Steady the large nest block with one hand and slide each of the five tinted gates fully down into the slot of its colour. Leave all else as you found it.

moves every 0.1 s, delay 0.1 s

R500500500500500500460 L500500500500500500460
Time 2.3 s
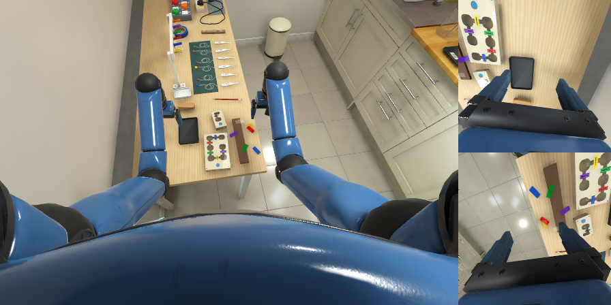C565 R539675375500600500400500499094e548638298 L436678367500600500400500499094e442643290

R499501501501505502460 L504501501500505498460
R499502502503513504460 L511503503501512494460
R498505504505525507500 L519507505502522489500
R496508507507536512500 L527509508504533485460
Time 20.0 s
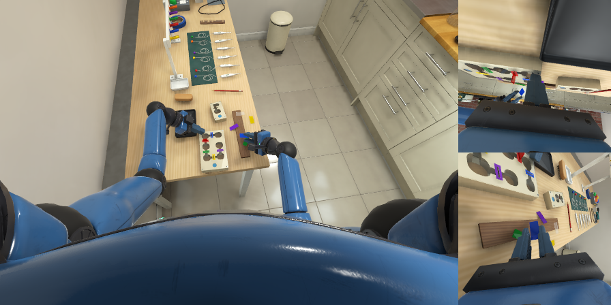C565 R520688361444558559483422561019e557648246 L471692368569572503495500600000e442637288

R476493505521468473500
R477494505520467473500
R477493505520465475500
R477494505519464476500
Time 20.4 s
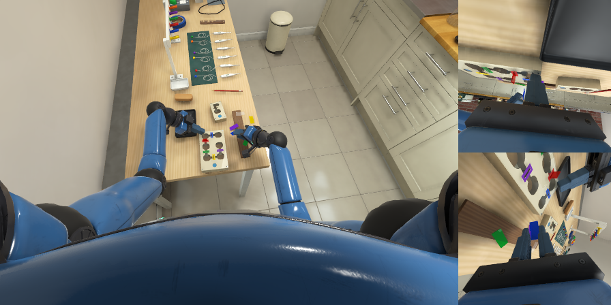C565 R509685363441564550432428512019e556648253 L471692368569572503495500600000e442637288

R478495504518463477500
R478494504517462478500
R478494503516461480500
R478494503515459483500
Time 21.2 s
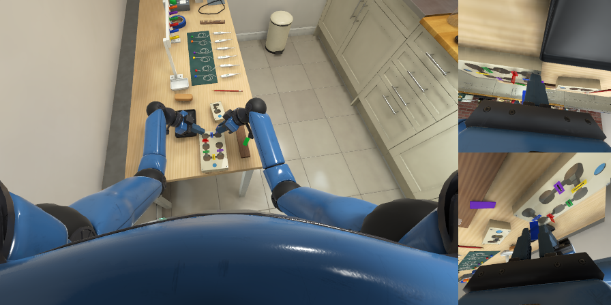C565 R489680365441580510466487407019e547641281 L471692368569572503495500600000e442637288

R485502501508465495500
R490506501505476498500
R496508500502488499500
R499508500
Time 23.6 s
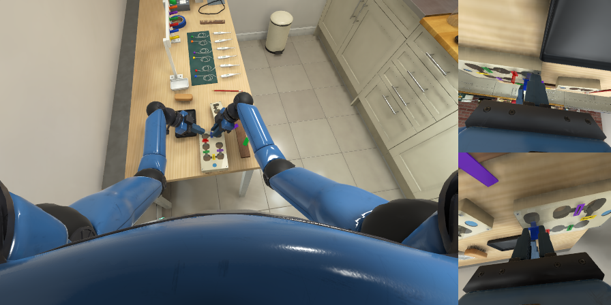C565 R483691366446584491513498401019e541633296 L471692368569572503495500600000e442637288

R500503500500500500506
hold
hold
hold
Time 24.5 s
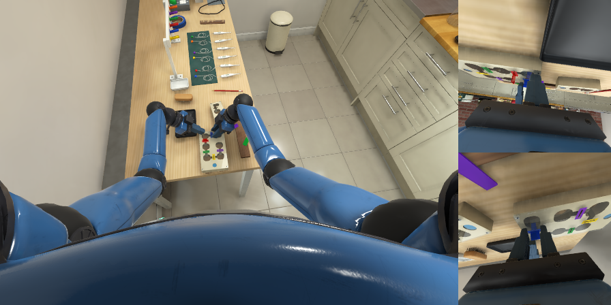C565 R483692366446584491513498401025e541633296 L471692368569572503495500600000e442637288

R508488504509495499500
R515491508517490498500
R525496513527484494500
R533501518535479490500
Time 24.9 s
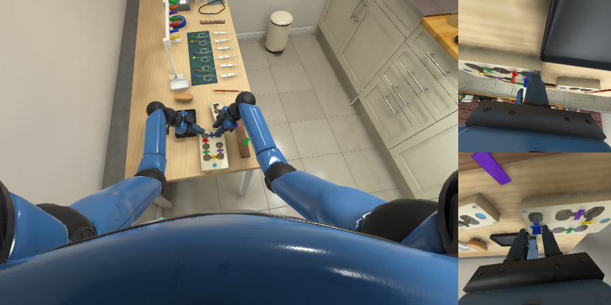C565 R487688368448585499521512403031e543635292 L471692368570572503495500600000e442637288

R535503519538477487500
R535503519538478483500
R536503519538480479500
R536502519536481476500
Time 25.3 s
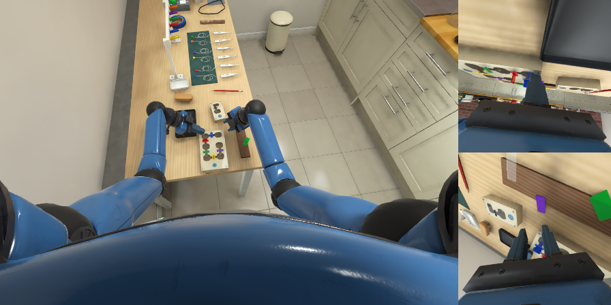C565 R502688376459585532556551435031e548642281 L471692368569572503495500600000e442637288

R536501518534482472500
R536501518532484469500
R537502518529485466500
R536503517526486465500
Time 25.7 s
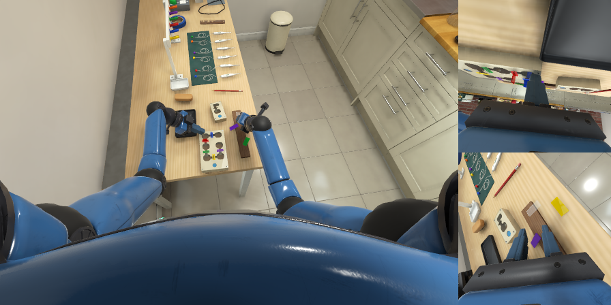C565 R518689385478572566589543483031e551646269 L471692368569572503495500600000e442637288

R528509513519489471500
R519513509512493480500
R510512504506497490500
R503509501502499497500
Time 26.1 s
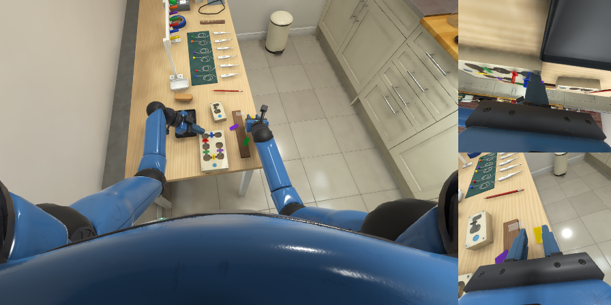C565 R530692391492556583600503507031e553646265 L471692368569572503495500600000e442637288

R500506500
hold
hold
hold
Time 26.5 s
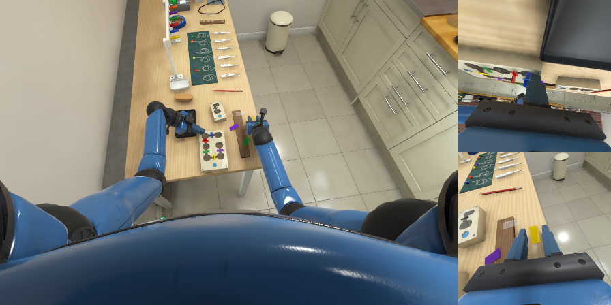C565 R531695391493555584600500508031e553646266 L471692368569572503495500600000e442637288

hold
R500506500
R499512500
R499511500
R499506500
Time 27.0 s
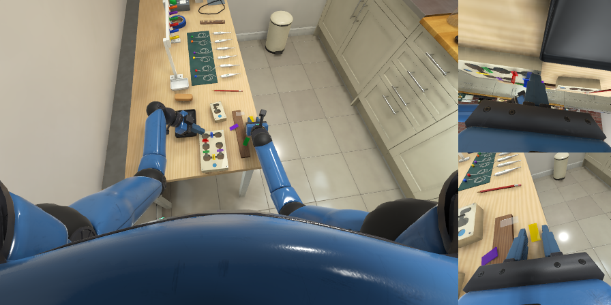C565 R531698391493555583600500508031e553646266 L471692368569572503495500600000e442637288

R500503500
hold
hold
R500501500500501500497
hold
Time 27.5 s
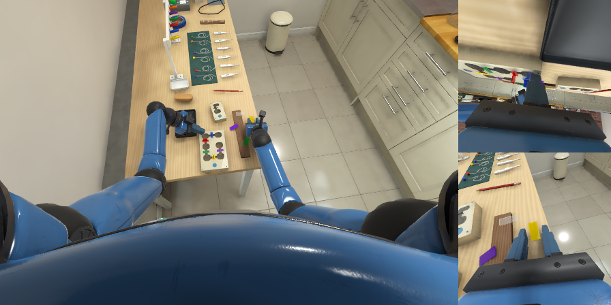C565 R531699391493555584600500508031e553646267 L471692368569572503495500600000e442637288

hold
hold
R500501500500499500497
hold
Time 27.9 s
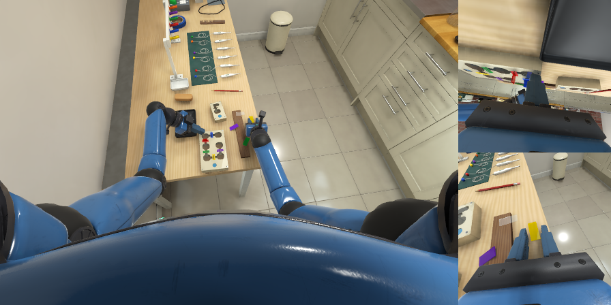C565 R531699391494554584600500507028e552646267 L471692368569572503495500600000e442637288

R499501500499500500497
hold
R500501501500500500497
hold
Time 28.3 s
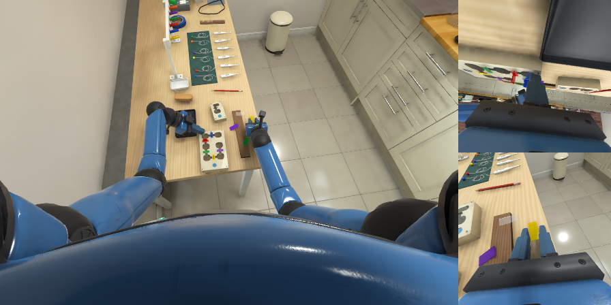C565 R531699391494554584600500508022e552646267 L471692368569572503495500600000e442637288

R500501500499500500497
hold
R500501500500500500500
R500501500500500500496
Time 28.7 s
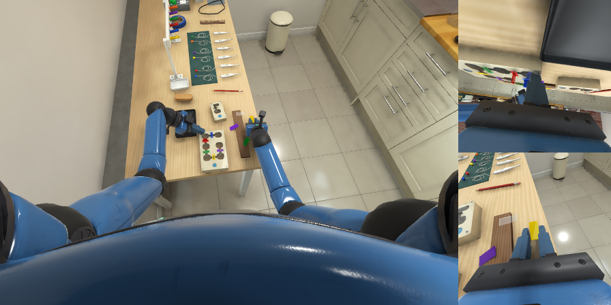C565 R531699391493555583600500508019e552646267 L471692368569572503495500600000e442637288

R500501500500500500508
R500500501500500500504
R500495500
R499489499499500501500
R493485494498502508500
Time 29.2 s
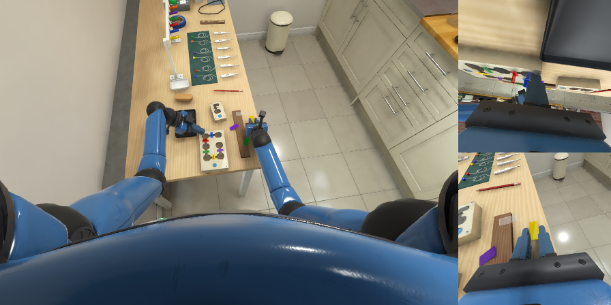C565 R531699391493554584600500508019e553646266 L471692368569572503495500600000e442637288

R487484487496504517500
R478485478493506527500
R470485470489509535500
R467487466484511538500
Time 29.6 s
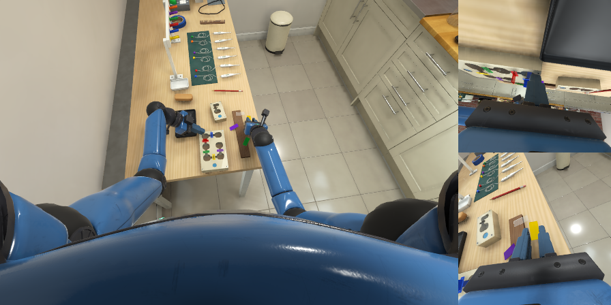C565 R525692385484557580597525501019e554647261 L471692368569572503495500600000e442637288

R467489466481512537500
R468489465476513534500
R469490465472513531500
R469491466469513527500
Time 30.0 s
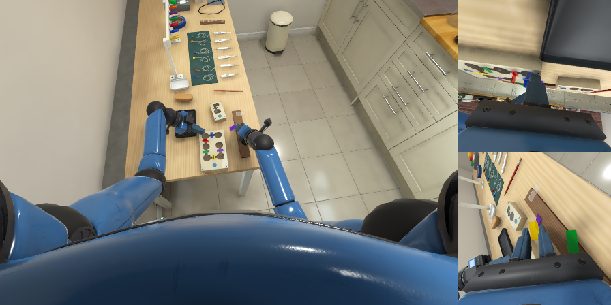C565 R511686369465565567567567470019e555648253 L471692368569572503495500600000e442637288

R470491466466512523500
R472491466462512518500
R474492466459511514500
R475493467458511509500
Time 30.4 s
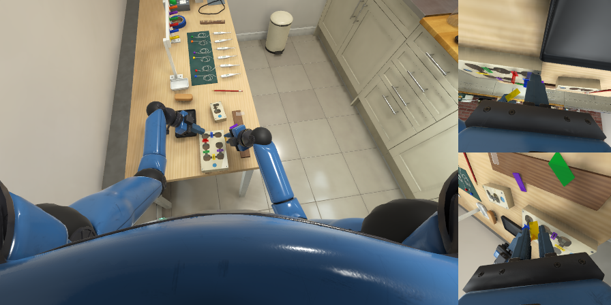C565 R498682353450578538533558425019e554648256 L471692368569572503495500600000e442637288

R477495469459510505500
R482500475467508502500
R488505482476506500500
R494508491487503499500
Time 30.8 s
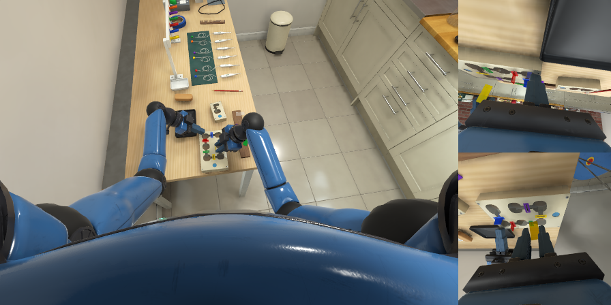C565 R489681339446584498516508402019e549646267 L471692368570572503495500600000e442637288

R498508498
R500506500
hold
hold
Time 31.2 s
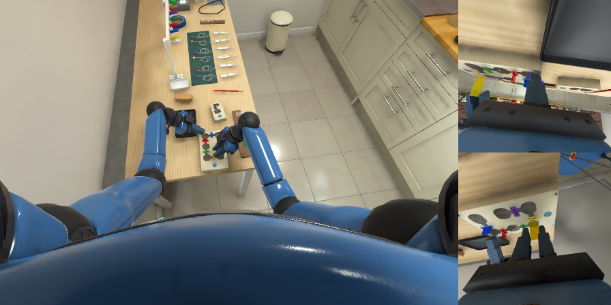C565 R487684337446584490514497401019e548645269 L471692368569572503495500600000e442637288

hold
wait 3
R499503501500499500500
R499506501
R500507501499499500500
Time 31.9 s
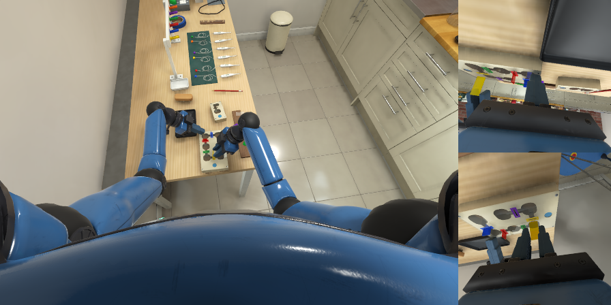C565 R487684337447584490514497401019e548645270 L471692368569572503495500600000e442637288

R500506500
R500503500
hold
hold
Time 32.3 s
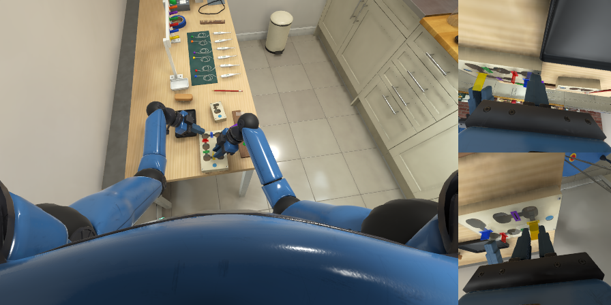C565 R487687337447584489515496401019e548645270 L471692368569572503495500600000e442637288

R500504500
R500508500
R500510500
R500510500
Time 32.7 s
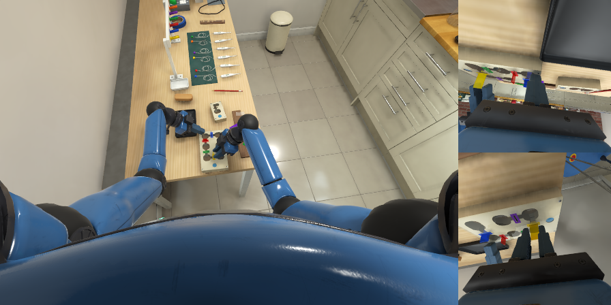C565 R487689337447584488515496401019e548645270 L471692368569572503495500600000e442637288

R500508500
R500505500500500500510
R500502500500500500506
hold
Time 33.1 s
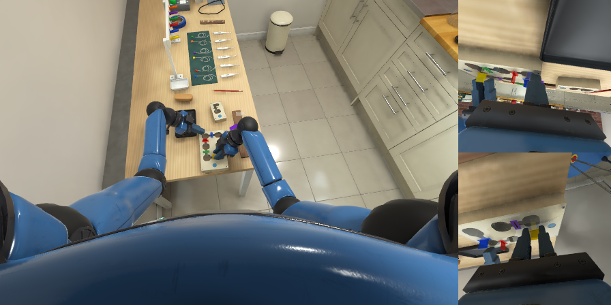C565 R487692337447584489515496401019e548645270 L471692368569572503495500600000e442637288

hold
hold
R500500500
hold
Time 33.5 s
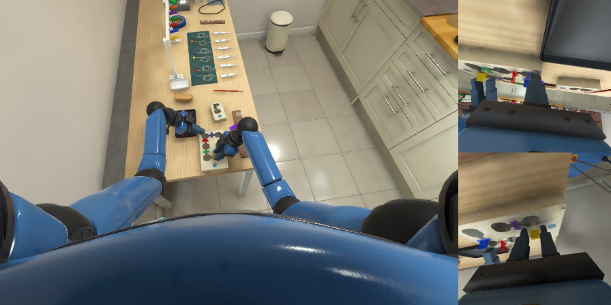C565 R487692337447584489515496401025e548645270 L471692368569572503495500600000e442637288

hold
R500494500
R501489500501500500506
R506488504508497498500
R512490508516492494500
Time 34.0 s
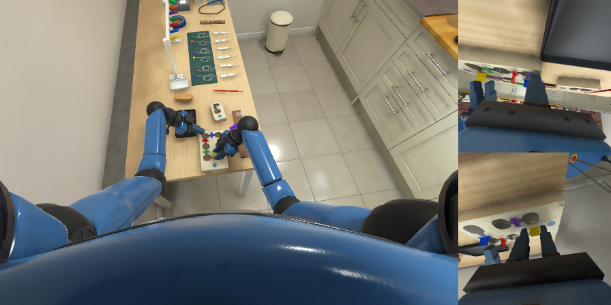C565 R487690337447584489515497401025e548645269 L471692368569572503495500600000e442637288

R518495512524488488500
R524500515530486482500
R526502516531485478500
R525502516531486475500
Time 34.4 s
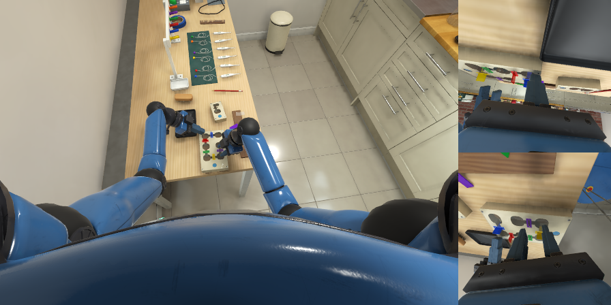C565 R495688342462592512533526409031e550647263 L471692368569572503495500600000e442637288

R525501515529488472500
R526500515527489469500
R526499515525489467500
R526499515522489465500
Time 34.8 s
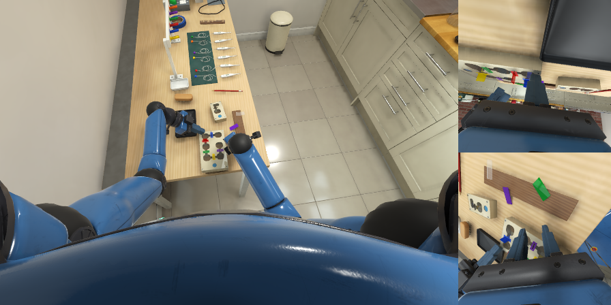C565 R506688349494587548564541435031e553648254 L471692368569572503495500600000e442637288

R526499514518490463500
R525500513515491464500
R520506510510493471500
R513512506506495481500
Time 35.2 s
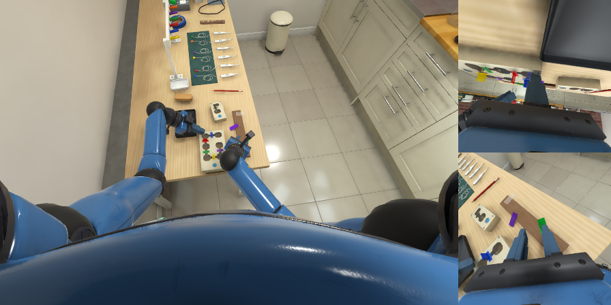C565 R518687356525564573589514456031e554648252 L471692368569572503495500600000e442637288

R506511503503498491500
R502509501
R500505500
hold
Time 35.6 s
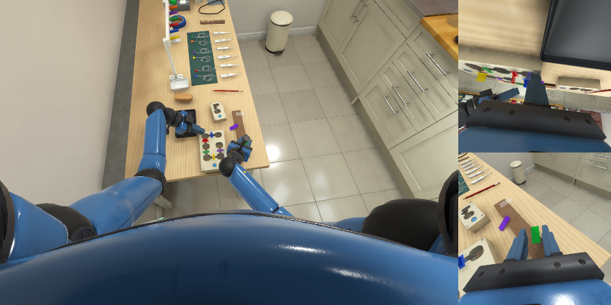C565 R521692357533554577592500461031e554648252 L471692368569572503495500600000e442637288

hold
hold
hold
R499507501
R499512501
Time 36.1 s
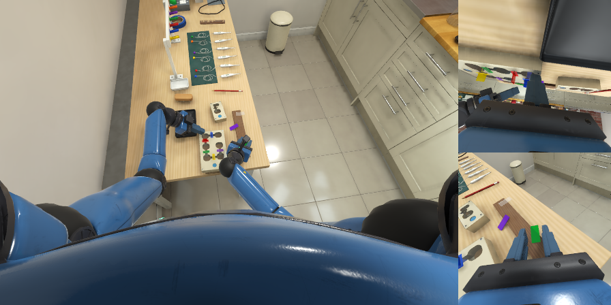C565 R521693357533554577592501461031e554648252 L471692368569572503495500600000e442637288

R500511500
R500507499
hold
R500501500
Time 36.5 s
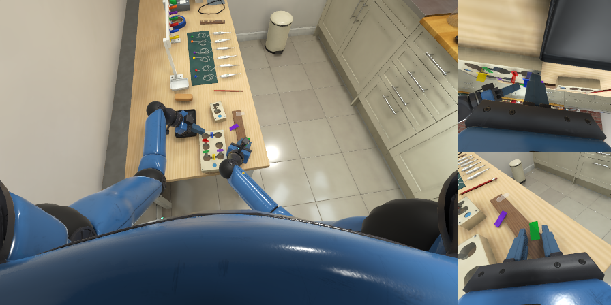C565 R521697357533554577592501461031e553648253 L471692368569572503495500600000e442637288

R500501500499500500497
hold
hold
hold
R500501500500500500497
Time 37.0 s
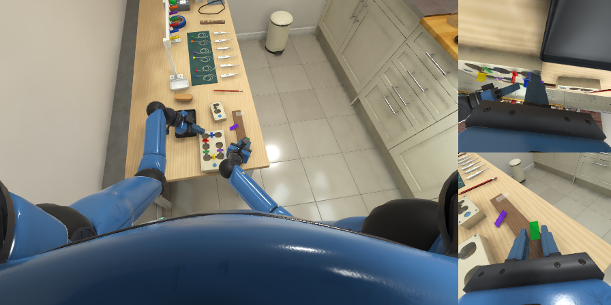C565 R521697357533555577592500461028e553648253 L471692368569572503495500600000e442637288

hold
R500501500500500500497
hold
R501501500500500500497
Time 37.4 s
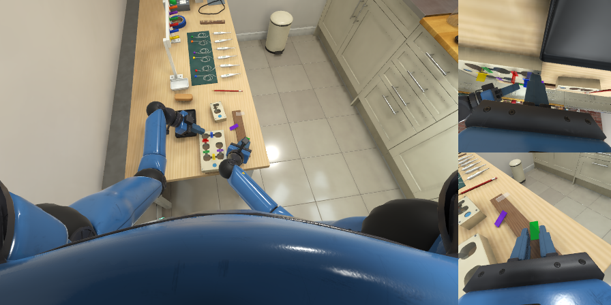C565 R521697357533554577592500461022e553648253 L471692368569572503495500600000e442637288

hold
R500501500499500500497
hold
hold
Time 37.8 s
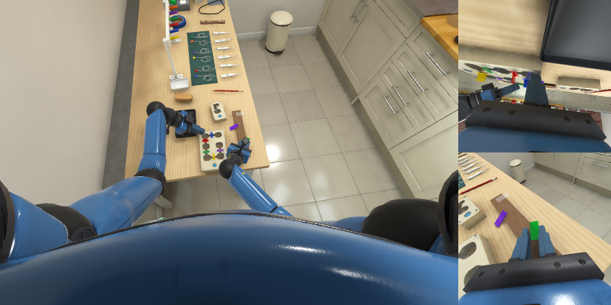C565 R521697357533554577592500461019e553648253 L471692368569572503495500600000e442637288

hold
R501495500500500500495
R500489500501501502500
R494486499503503509504
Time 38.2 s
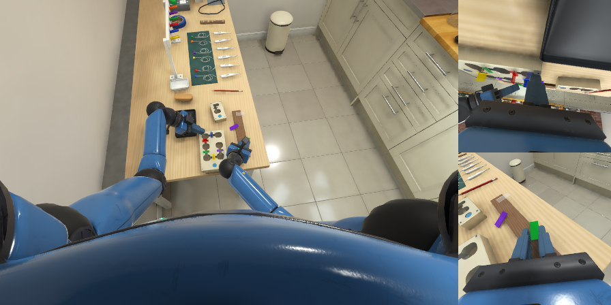C565 R521695357533555577592501461019e553648253 L471692368569572503495500600000e442637288

R488486498506505519500
R481487496509508531500
R475488494511512539500
R473490493509514543500
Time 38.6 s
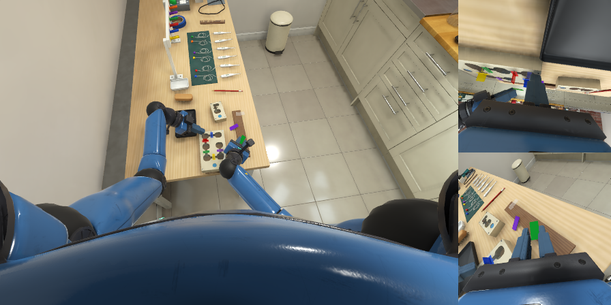C565 R515689356521556580580537453019e555648250 L471692368569572503495500600000e442637288

R473491493506515544500
R474492492503518543500
R474492492500520543500
R473492492497521542500
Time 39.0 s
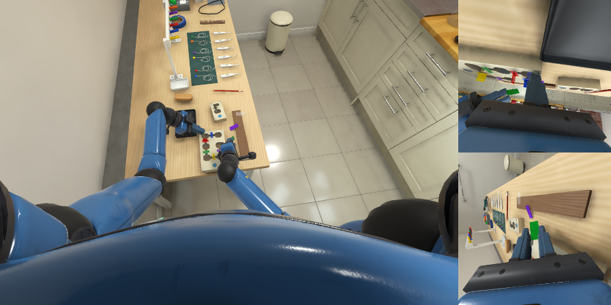C565 R503685352503558581525578443019e557648248 L471692368569572503495500600000e442637288

R474492492495523541500
R475493491493525539500
R475493491490526538500
R475494491488528536500
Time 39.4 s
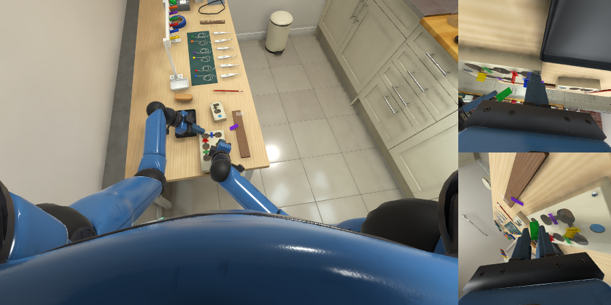C565 R491682348494565576456567440019e555648250 L471692368569572503495500600000e442637288

R476494490486530533500
R476495490484532531500
R477497490484532528500
R482503492486527521500
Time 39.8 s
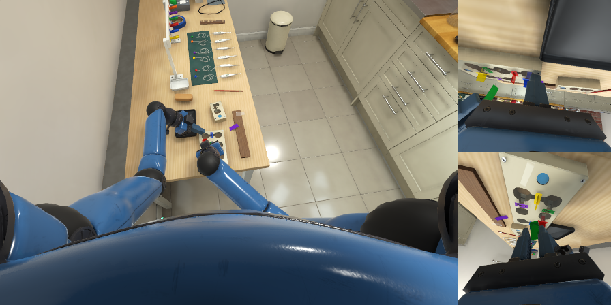C565 R480680343492577564409520464019e548647255 L471692368569572503495500600000e442637288

R487508494489520514500
R493509497494510508500
R498509499498503503500
R501506500
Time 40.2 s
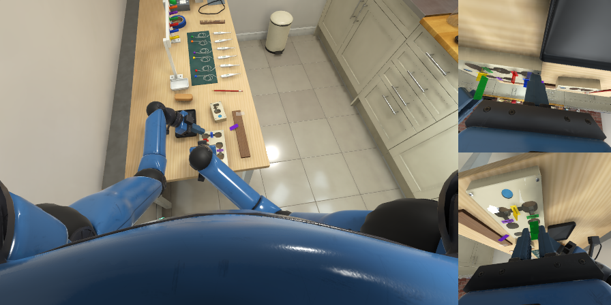C565 R476683341492583555401499487019e543646260 L471692368570572503495500600000e442637288

R501502500
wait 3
R500500500
hold
hold
R500503500
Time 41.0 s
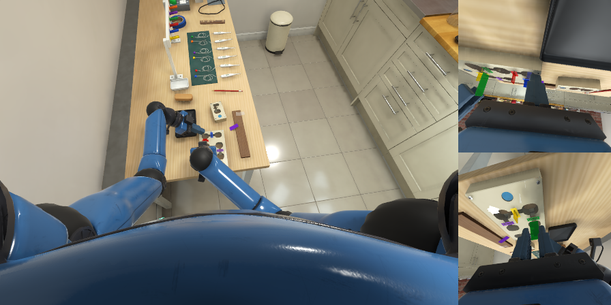C565 R476684341492583555401499487019e543646259 L471692368569572503495500600000e442637288

R500506500
R500507501
R500506500
R500503500
